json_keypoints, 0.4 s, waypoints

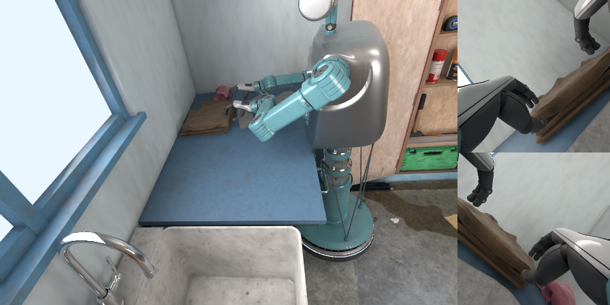R 557 -231 919, 68 13 -73, 71 14 69, 33, tips 15 23 124, 21 70 125, 4 71 125. L 530 -51 920, 69 6 -73, -72 -7 -69, 33, tips 15 -23 124, 21 -70 125, 4 -71 126. Base. Camera 89 1102 1634, 31 -73 -61, -95 -27 -17
{"right": {"points": [475.9, -246.9, 1006.3, 538.2, -234.6, 901.1, 575.7, -227.2, 937.4], "thumb": [14.9, 22.9, 124.3], "index": [21.0, 70.3, 125.4], "middle": [4.3, 70.7, 125.2]}, "left": {"points": [448.1, -58.6, 1006.7, 511.3, -52.9, 901.5, 549.4, -49.4, 937.8], "thumb": [14.9, -22.8, 124.1], "index": [20.9, -70.3, 125.4], "middle": [4.0, -70.8, 125.5]}, "base": [0.0, 0.0, 0.000]}

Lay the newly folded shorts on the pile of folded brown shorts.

{"right": {"points": [462.9, -247.2, 1059.1, 503.5, -239.3, 943.5, 547.1, -231.3, 971.1], "thumb": [14.8, 23.1, 124.1], "index": [21.0, 70.1, 125.4], "middle": [4.3, 71.2, 125.3]}, "left": {"points": [436.0, -61.1, 1059.0, 477.7, -57.2, 943.5, 522.1, -53.7, 971.7], "thumb": [14.9, -22.9, 124.1], "index": [20.8, -70.2, 125.4], "middle": [4.1, -71.1, 125.7]}, "base": [-0.6, 0.6, 0.000]}
